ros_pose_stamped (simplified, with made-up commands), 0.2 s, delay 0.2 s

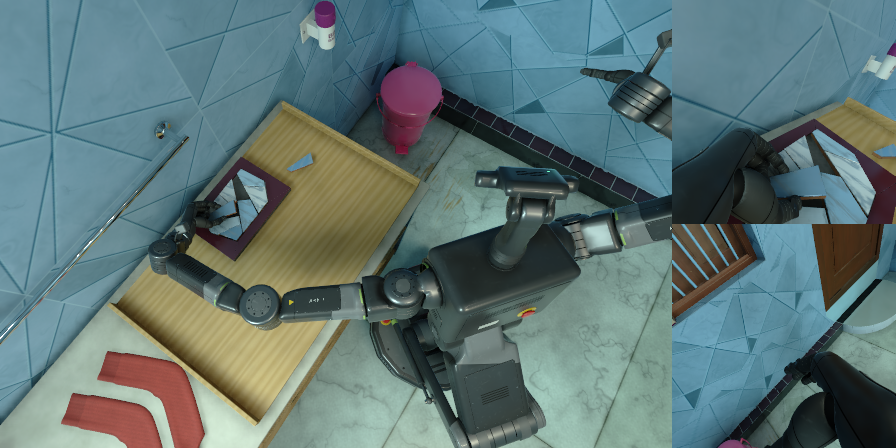R 384 -376 367, 80 -5 -59, -28 -92 -29, 96, tips 15 -12 123, 21 106 124, 4 106 125, -13 107 122, -28 104 102. L 489 626 50, 14 -75 -64, -98 -19 2, 16, tips 16 -25 124, 15 -67 125, 7 -45 63, -10 -43 56, -22 -42 51. Base. Camera -20 391 1103, 33 -8 -94, -30 -95 -3
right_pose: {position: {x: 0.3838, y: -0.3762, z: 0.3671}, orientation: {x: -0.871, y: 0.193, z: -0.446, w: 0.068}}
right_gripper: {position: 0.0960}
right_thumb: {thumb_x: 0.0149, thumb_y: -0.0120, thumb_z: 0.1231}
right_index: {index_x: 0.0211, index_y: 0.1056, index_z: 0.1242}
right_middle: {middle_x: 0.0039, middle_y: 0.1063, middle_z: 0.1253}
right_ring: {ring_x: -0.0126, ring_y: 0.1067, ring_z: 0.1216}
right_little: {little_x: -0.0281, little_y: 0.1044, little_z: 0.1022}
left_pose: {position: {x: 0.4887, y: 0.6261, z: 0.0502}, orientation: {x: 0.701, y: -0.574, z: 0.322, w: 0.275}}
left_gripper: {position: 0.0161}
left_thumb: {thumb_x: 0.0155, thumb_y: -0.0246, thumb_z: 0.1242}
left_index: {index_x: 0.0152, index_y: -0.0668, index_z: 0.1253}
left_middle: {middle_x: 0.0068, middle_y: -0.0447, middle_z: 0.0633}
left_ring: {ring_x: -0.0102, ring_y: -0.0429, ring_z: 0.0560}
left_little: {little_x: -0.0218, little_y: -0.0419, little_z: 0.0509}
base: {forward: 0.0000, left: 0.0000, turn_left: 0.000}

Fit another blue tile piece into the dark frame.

right_pose: {position: {x: 0.3838, y: -0.3763, z: 0.3671}, orientation: {x: -0.871, y: 0.194, z: -0.446, w: 0.069}}
left_pose: {position: {x: 0.4900, y: 0.6222, z: 0.0615}, orientation: {x: 0.703, y: -0.575, z: 0.318, w: 0.272}}
left_gripper: {position: 0.0215}
left_thumb: {thumb_x: 0.0153, thumb_y: -0.0195, thumb_z: 0.1242}
left_index: {index_x: 0.0150, index_y: -0.0723, index_z: 0.1254}
left_middle: {middle_x: 0.0069, middle_y: -0.0443, middle_z: 0.0653}
left_ring: {ring_x: -0.0102, ring_y: -0.0425, ring_z: 0.0570}
left_little: {little_x: -0.0214, little_y: -0.0419, little_z: 0.0508}
base: {forward: -0.0001, left: 0.0001, turn_left: 0.000}
